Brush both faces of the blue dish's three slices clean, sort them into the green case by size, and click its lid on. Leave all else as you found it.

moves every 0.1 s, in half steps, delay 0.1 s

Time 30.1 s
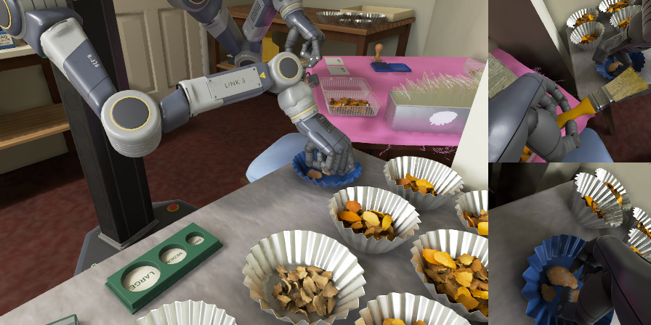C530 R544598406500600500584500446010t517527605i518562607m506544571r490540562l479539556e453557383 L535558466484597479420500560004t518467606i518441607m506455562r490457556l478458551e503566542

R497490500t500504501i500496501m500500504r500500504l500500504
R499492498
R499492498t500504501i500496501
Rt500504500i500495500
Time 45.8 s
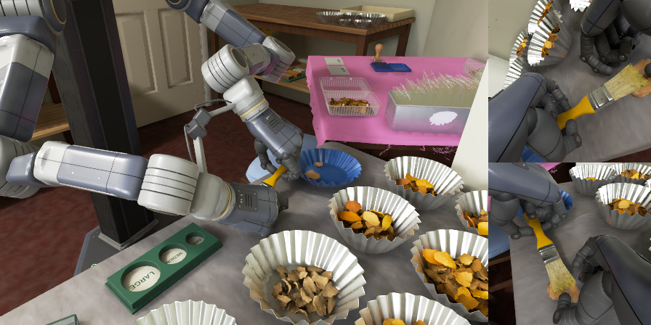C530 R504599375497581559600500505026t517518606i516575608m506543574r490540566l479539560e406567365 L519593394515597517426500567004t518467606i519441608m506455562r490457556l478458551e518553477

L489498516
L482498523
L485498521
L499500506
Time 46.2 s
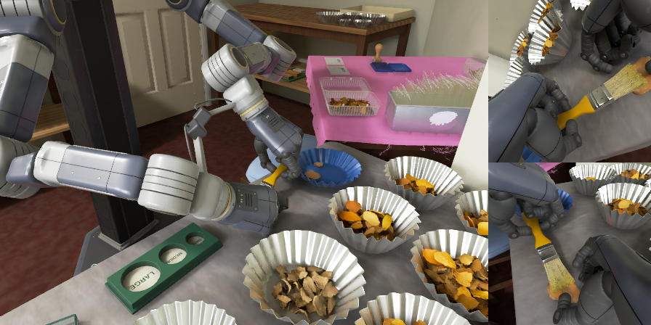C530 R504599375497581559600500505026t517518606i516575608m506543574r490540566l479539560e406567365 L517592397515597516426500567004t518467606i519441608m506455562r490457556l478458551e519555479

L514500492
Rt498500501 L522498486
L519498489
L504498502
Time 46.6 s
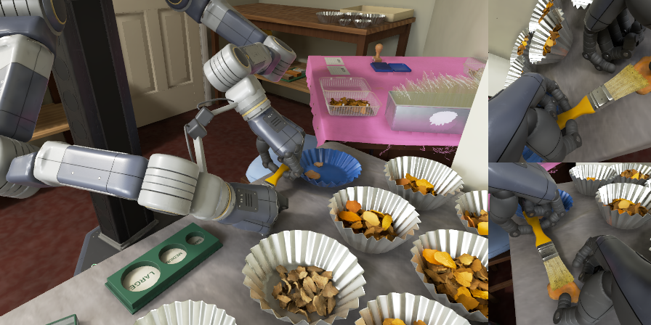C530 R504599375497581559600500505026t517518606i516575608m506543574r490540566l479539560e406567365 L520592395515597517426500567004t518467606i519441608m506455562r490457556l478458551e519554478

L489500516
Rt497499500 L481500521
L483498520
L494492512
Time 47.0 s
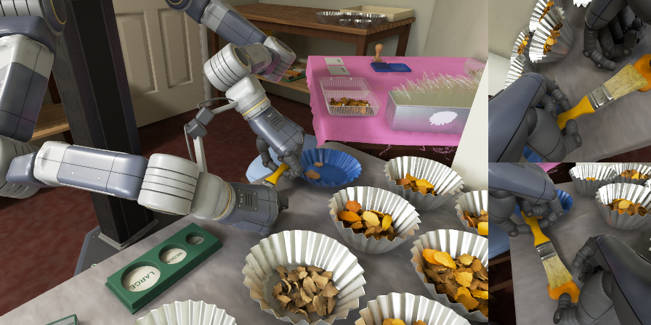C530 R504599375497581559600500505026t516518606i516575608m506543574r490540566l479539560e406567365 L518592398515597516426500567004t518467606i519441608m506455562r490457556l478458551e519556480

L508482504e509486498
L517472500
L520466503
L518470507
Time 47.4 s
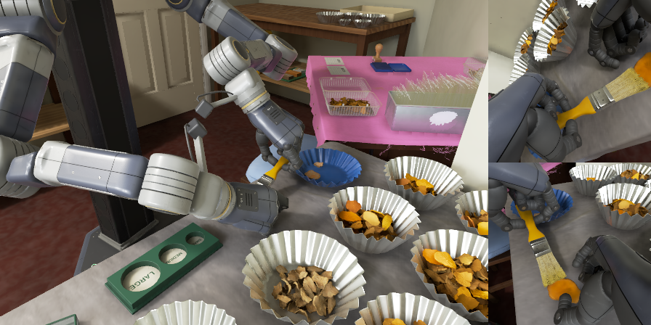C530 R504599375497581559600500505026t516518606i516575608m506543574r490540566l479539560e406566365 L521587399515597517426500567004t518467606i519441608m506455562r490457556l478458551e521553480

Rt498500500 L510480510
L506488508
hold
hold
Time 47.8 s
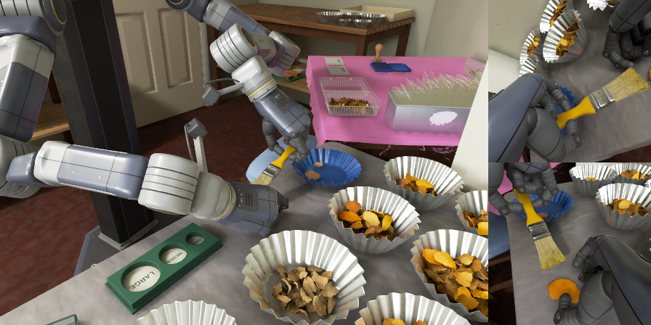C530 R504599375497581559600500505026t516518606i516575608m506543574r490540566l479539560e406566365 L522584400515597517426500567004t518467606i519441608m506455562r490457556l478458551e522552481

hold
hold
R498492501498500501500 L502496506497498502500
R497482502496498501500 L505492514494496505500
R495482504486498498500t500499500 L509484523489494508500
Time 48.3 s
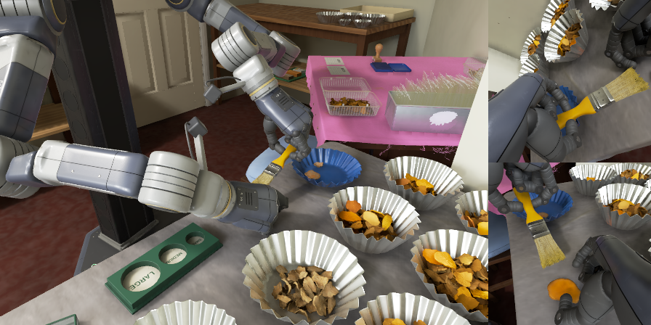C530 R503597375497582557600500505026t514518606i516575608m506543574r490540566l479539560e406566364 L523583401512598514424500565004t518467606i519441608m506455562r490457556l478458551e522553483

R494488505478498497500t502500500 L514480529487492512500
R494490505473498497500e487488489 L514478532485490513500
R492492503469496498500 L513480531484490512500
R492494503468496497500 L512484523487492509500
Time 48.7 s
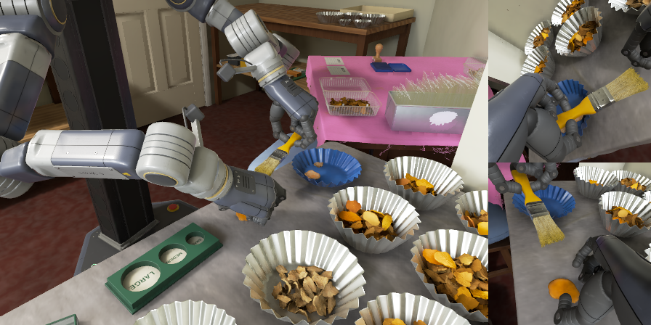C530 R502596375497591540600500507026t516518606i516575608m506543574r490540566l479539560e402564363 L526579407503600504420500560004t518467606i519441608m506455562r490457556l478458551e522556492

R492494503468496497500 L507490517492496506500
R491494504468496497500 L502494509495498504500e504498512
R491492504468496497500 L500498503e505496506
R492494503470498497500
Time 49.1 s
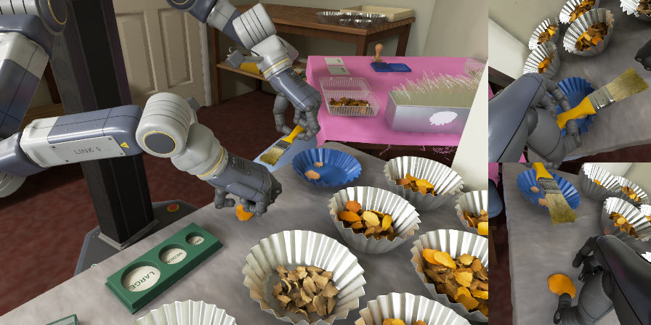C530 R501595374499599517599499510026t516518606i516575608m506543574r490540566l479539560e400563362 L526578408500600500419500559004t518467606i519441608m506455562r490457556l478458551e522557495

R494496505474498499500
R495496504480498500500
R497496502486498498500
hold
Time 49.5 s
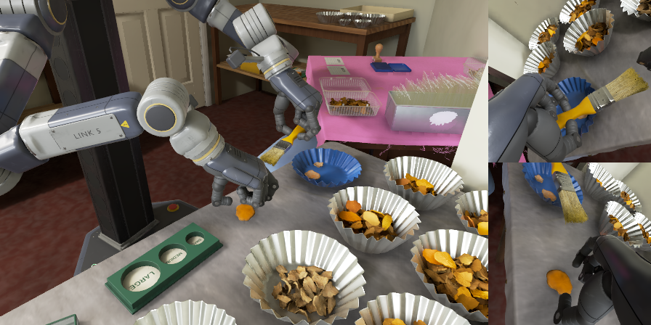C530 R500594374501600500599499512026t516518606i516575608m506543574r490540566l479539560e399562361 L527578408500600500419500559004t518467606i519441608m506455562r490457556l478458551e522557495

R497500502498500501500
R498500501
hold
R500500503
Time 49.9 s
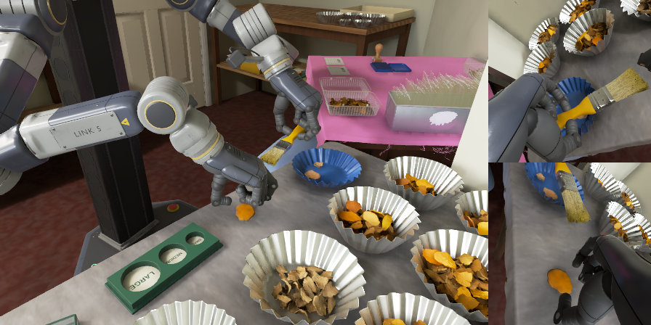C530 R500594374500600500599500512026t516518606i516575608m506543574r490540566l479539560e399562361 L527578408500600500419500559004t518467606i519441608m506455562r490457556l478458551e523557495

R500512503
R501526504
R501528504e498508507
R500524503e495504504
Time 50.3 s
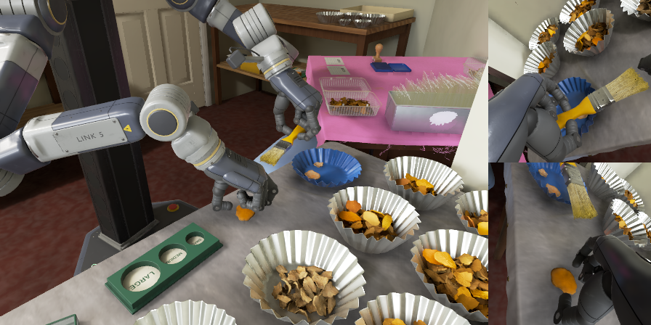C530 R500599375500600500599500512026t516518606i516576608m506543574r490540566l479539560e399564363 L527578408500600500419500559004t518467606i519441608m506455562r490457556l478458551e523557495

R498514501
hold
hold
Rt500504500i500496500
Rt501505500
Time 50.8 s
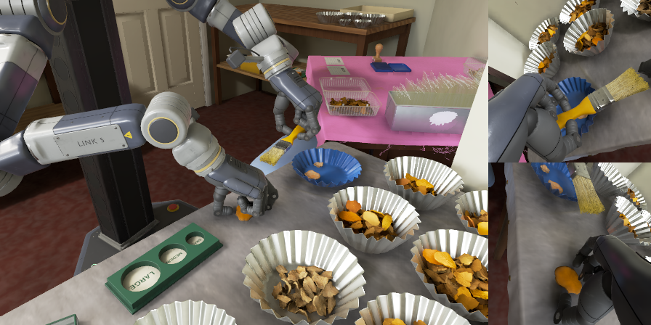C530 R500600375500600500599500512025t516519606i516575607m506543574r490540566l479539560e398564363 L527578408500600500419500559004t518467606i519441608m506455562r490457556l478458551e522557495

R498504501i501495500
Ri500496501
Ri500496501
Rt500501500i500496501
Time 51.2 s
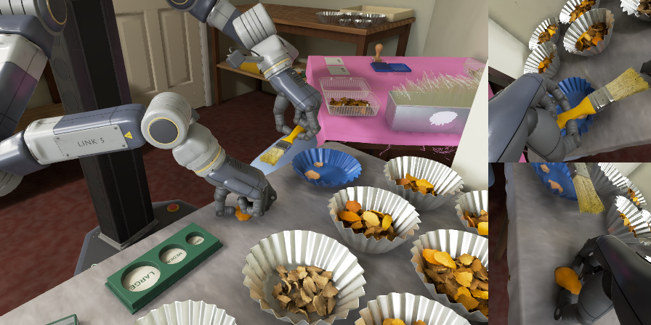C530 R500600375500600500599500512018t517523606i517569607m506543574r490540566l479539560e398564363 L527578408500600500419500559004t518467606i519441608m506455562r490457556l478458551e522557495

Rt500503500i500496500
Rt500504500i500495500
Rt500501500i500499500
Rt500502499i501497499m500500498r500501498l500500498
Rt500503499m500500497r500500497l500500497
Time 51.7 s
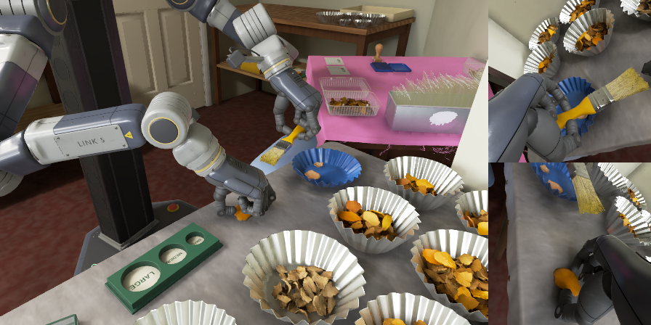C530 R500600375500600500599500512016t517524606i517568607m506543574r490540566l479539559e398564363 L527578408500600500419500559004t518467606i519441608m506455562r490457556l478458551e522557495

Ri501495499m500500497r500500497
Rt500503499m500500497r500500497l501500497
Rm500500497r500500497
hold
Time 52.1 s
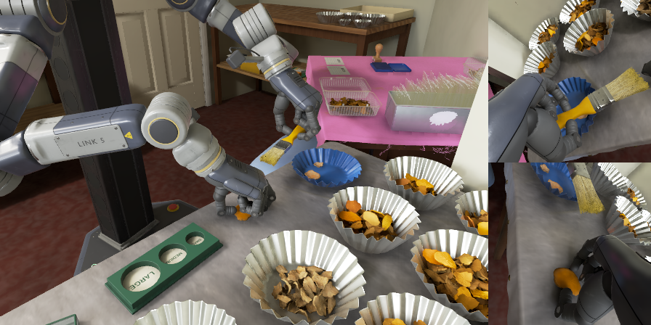C530 R500600374500600500599500512015t517525606i518567607m507544569r490540561l479539555e398564363 L527578408500600500419500559004t518467606i519441608m506455562r490457556l478458551e523557495

Ri500496499m500500497r500500497l500501498
hold
Rm500500497
R497502502m500501498r499501499l500501499
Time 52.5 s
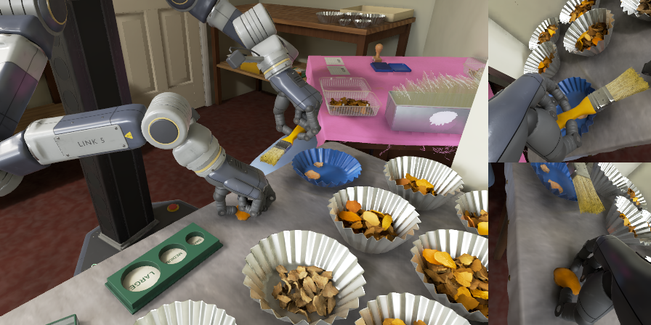C530 R500601375500600500599500512014t517526606i517567607m507544566r491540559l479540553e398564363 L527578408500600500419500559004t518467606i519441608m506455562r490457556l478458551e522557495

R497498502
R498496501
R498490501t500502499i501495499m500500499r500501499
R500484503
R500482503
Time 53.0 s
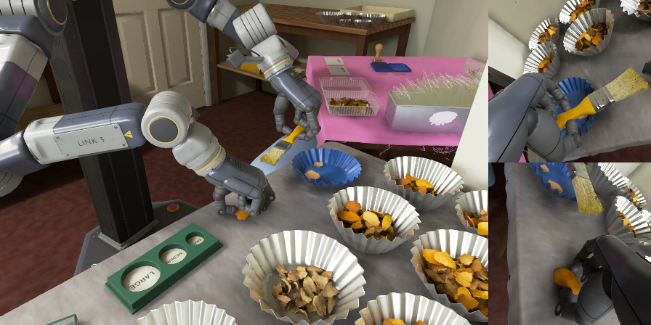C530 R500599374500600500599500512014t518526606i517566608m507545565r490541558l479541553e399563362 L527578408500600500419500559004t518467606i519441608m506455562r490457556l478458551e523557495

R501484502504502499500
R504484499512504499500t500503499i500497499r500501499
R508480497522506499500t500503500i500498500
R509474496529510499500t500504501i500497501m500499510r500499508l500498507
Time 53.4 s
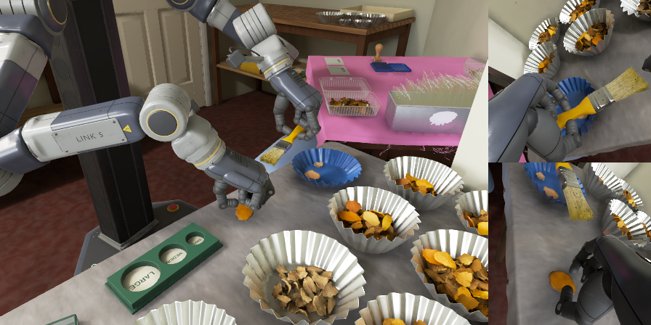C530 R501596375500600507600499510009t518529605i518562606m507544564r490542558l479541553e400563362 L527578408500600500419500559004t518467606i519441608m506455562r490457556l478458551e523556495

R510472497533512498500t500504502i500497502
R510474497532510499500t500504501i500497501r500499507
R506484498517506500500t500503500i501496500
R500494500504502499500t500503500i501495500
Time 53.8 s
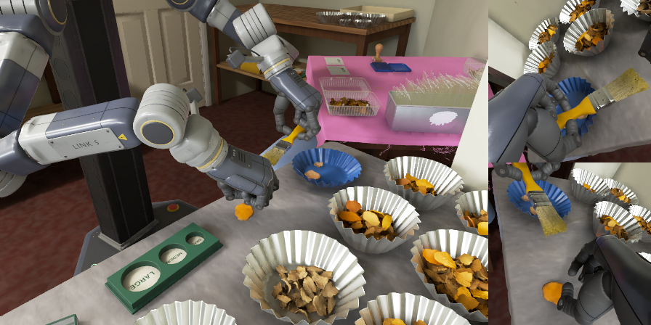C530 R503590374502596529600497502002t518534607i518558608m507543574r490540566l478539559e401563362 L527578408500600500419500559004t518467606i519441608m506455562r490457556l478458551e522557495

Rt500503500i501495500
Rt500503500i500495500
R498498501t500497500i499506500
R498488501t499488500i498516500
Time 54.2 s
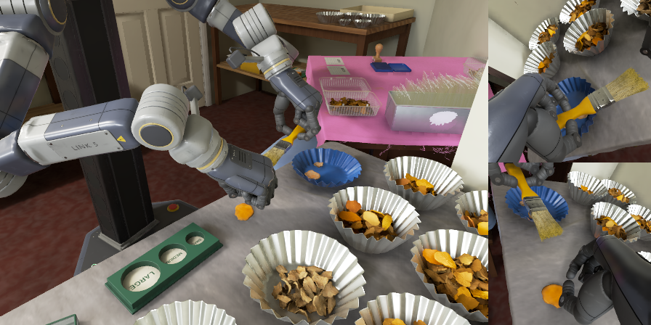C530 R503590374503596529600497501000t518537607i519552608m507543574r490540566l478539559e401563362 L527578408500600500419500559004t518467606i519441608m506455562r490457556l478458551e522557495

R498476501t499483501i498521500
R494482495i498515500
R488494487t499492501
R484510482t499497499
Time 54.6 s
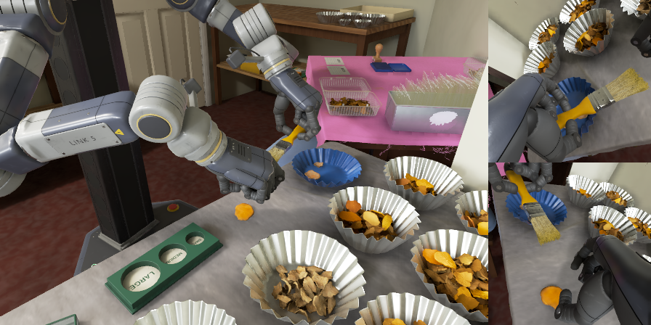C530 R502587373503596529600497502023t517521607i517574608m507543574r490540566l478539559e400562361 L527578408500600500419500559004t518467606i519441608m506455562r490457556l478458551e522557495

R485522483
R490518490
hold
hold
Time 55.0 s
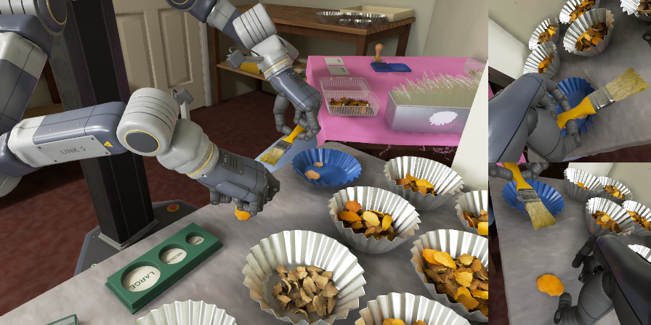C530 R500590370503596529600497501025t516519606i516575608m507543574r490540566l478539559e398564363 L527578408500600500419500559004t518467606i519441608m506455562r490457556l478458551e522557495

hold
R499502506496502501500t500498500i500502500
R499506508491504502500
R498510511485508503500t500499500
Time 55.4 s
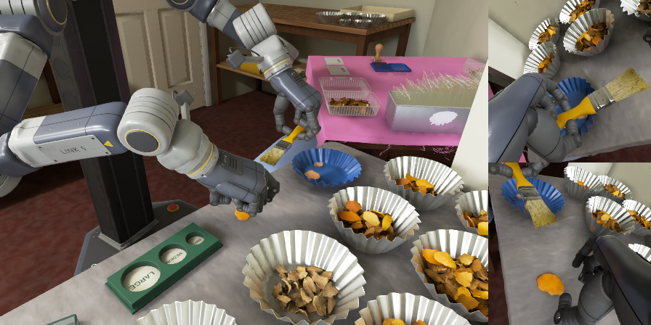C530 R500591371503596526600497500027t516518606i516576608m507543574r490540566l478539559e398564363 L527578408500600500419500559004t518467606i519441608m506455562r490457556l478458551e522557495

R499514513478512504500
R500518517475514503500
R499520518474514505500e504504502
R499520516476512505500
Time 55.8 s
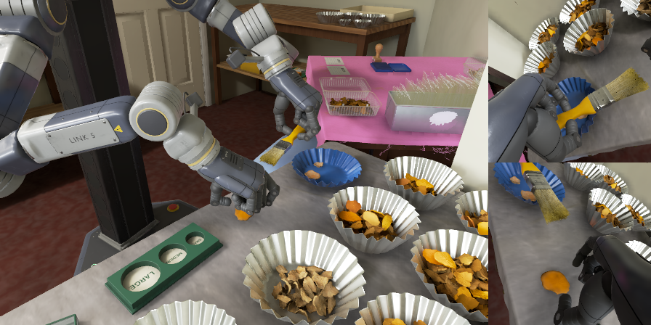C530 R500595373501600509600500490027t516517606i516577608m507543574r490540566l478539559e398565364 L527578408500600500419500559004t518467606i519441608m506455562r490457556l478458551e523557495

R499520513482510503500
R499522508490504500500
R498520504
R498514501498500501500
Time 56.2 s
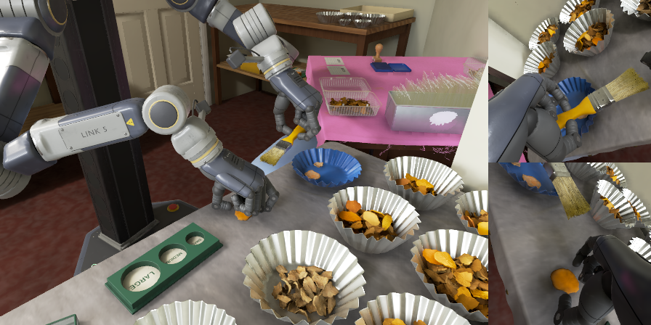C530 R499600374500600500599500486027t516518606i516577608m507543574r490540566l478539559e398567366 L527578408500600500419500559004t518467606i519441608m506455562r490457556l478458551e523557495

hold
hold
Rt501504500i500496500
Rt501505500i500495500
R498504501
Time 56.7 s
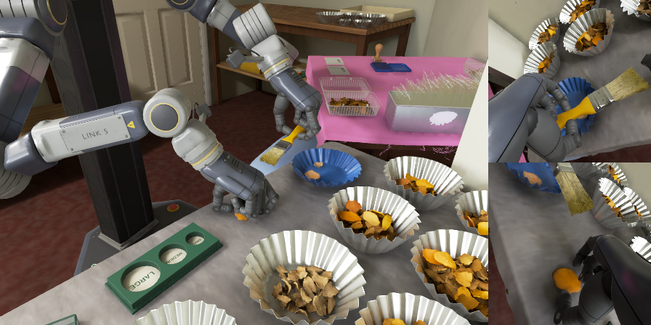C530 R500600374500600499599500486023t516520606i516574607m507543574r490540566l478539559e398567366 L527578408500600500419500559004t518467606i519441608m506455562r490457556l478458551e523557495

Ri500496501
Rt500502500i500496501
Ri500496501
Rt500496500i501496500
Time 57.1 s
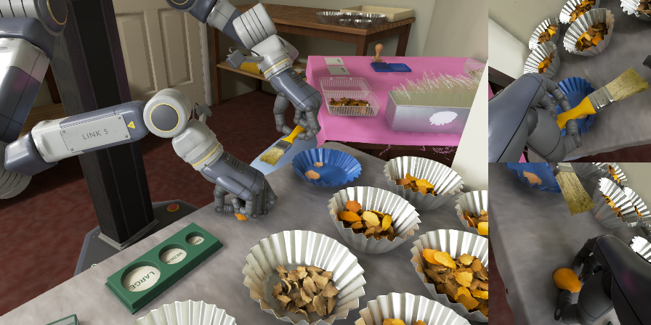C530 R500600374500600499599500486018t517523606i517569607m507543574r490540566l478539559e398567366 L527578408500600500419500559004t518467606i519441608m506455562r490457556l478458551e523557495

Ri501496500
Ri501496500
Ri500496501
Ri500496501
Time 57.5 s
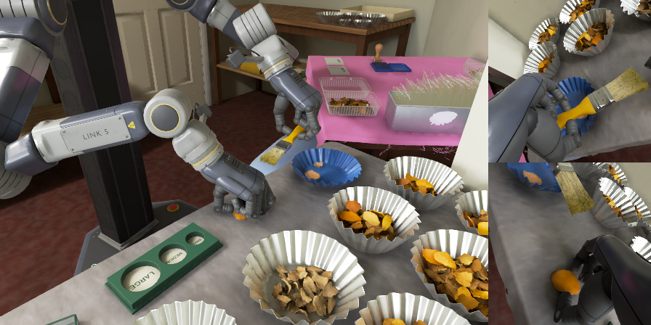C530 R500601374500600499599500486019t517520606i518565607m507543574r490540566l478539559e398567366 L527578408500600500419500559004t518467606i519441608m506455562r490457556l478458551e523557495

Ri500496501
Ri500500501
Rt500503500i500499500m500500499r500500499l501500499
Rt500505500i500498499m500500497r500500497l501500497
Ri500497499
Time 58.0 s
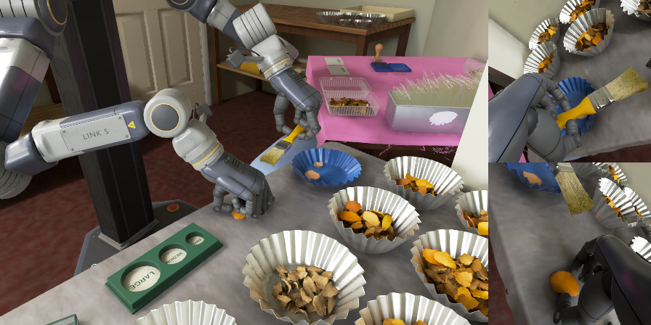C530 R500600374500600499599500486018t517520607i518564608m507543573r490540565l479539558e398567366 L527578408500600500419500559004t518467606i519441608m506455562r490457556l478458551e523557495

Rt500503499m500500497r500500497l501500497
Rt500502499i501495499m500500497r500500497l501500497
Rm500500497r500500497
hold
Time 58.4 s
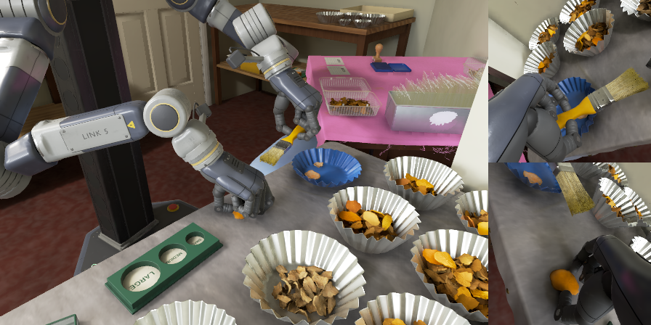C530 R500600374500600499599500486016t517522606i518563607m507544569r490540561l479539555e398567366 L527578408500600500419500559004t518467606i519441608m506455562r490457556l478458551e523557495

Rm500500497r500501497l500501499
hold
R497502502
R497500502m500501498r499501499l500501499
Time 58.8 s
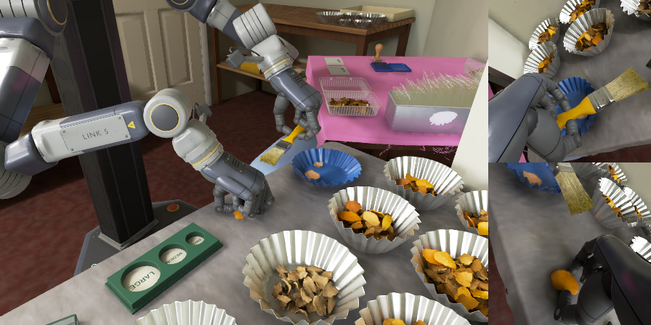C530 R500600374500600499599500486016t517522606i518563607m507544566r491541559l479540554e398567366 L527578408500600500419500559004t518467606i519441608m506455562r490457556l478458551e523557495

R498496501t500503499i501495498
R498492501
R498486501t499502499i500495498r500501499
R498482501502500499500t499500499i500496499m500500501r500501500
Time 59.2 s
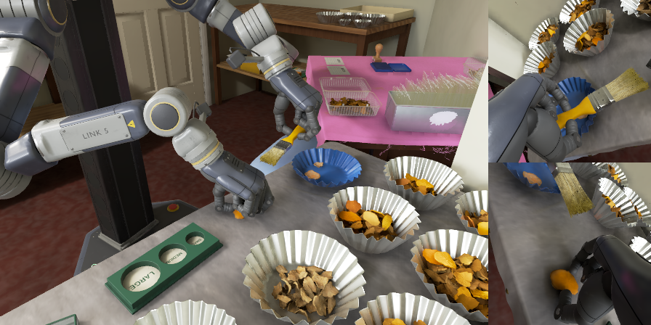C530 R500599374500600500599500486015t517523607i518562608m507545564r490542558l479541553e399567365 L527578408500600500419500559004t518467606i519441608m506455562r490457556l478458551e523557495

R500482500506502498500m500500502r500500501l500500501
R504484499510502497500m500499503r500499502
R506482498519504496500l500499502
R508476497528506494500
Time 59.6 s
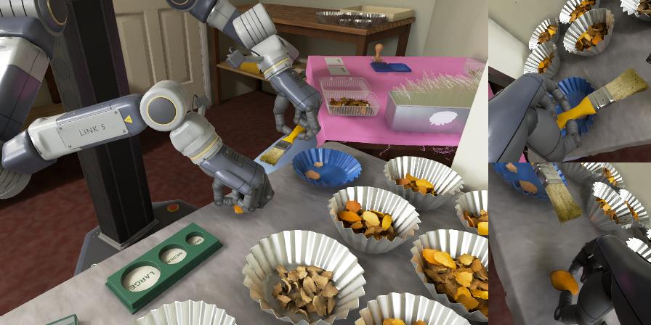C530 R500596374501600506599499485015t517522606i518562608m507544567r490541559l478541554e399566365 L527578408500600500419500559004t518467606i519441608m506455562r490457556l478458551e523557495

R512472496531506492500e500496497
R512470496534506492500
R512470496536508491500
R510470497534508492500
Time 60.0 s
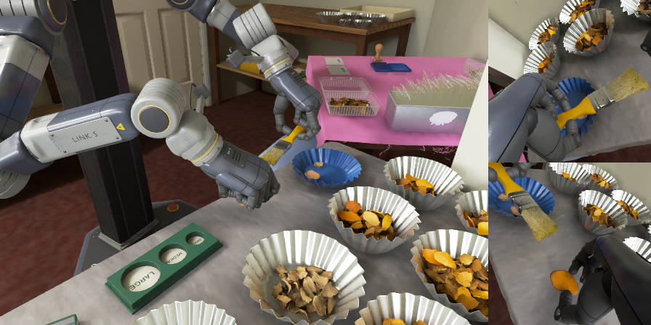C530 R503590374508595530598499480015t517522606i518562608m507544567r490541560l478540555e399566365 L527578408500600500419500559004t518467606i519441608m506455562r490457556l478458551e522556495

R510470497533508491500
R512472496533506491500
R512472496536506491500
R510472497536508491500
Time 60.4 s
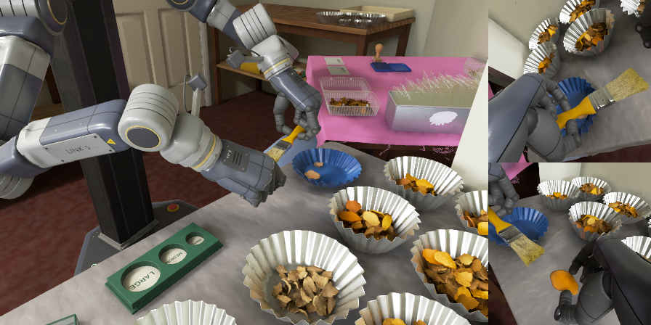C530 R506583374516583553597498474015t517522606i518562608m507544567r490541560l478540555e401568366 L527578408500600500419500559004t518467606i519441608m506455562r490457556l478458551e522556495

R510472497533508491500 L502498499495502504500
R512472499532506489500e505506506 L504498495490504507500
R512474499533506488500e505508506 L507500492485506513500
R512474499533508488500 L507502490479508518500
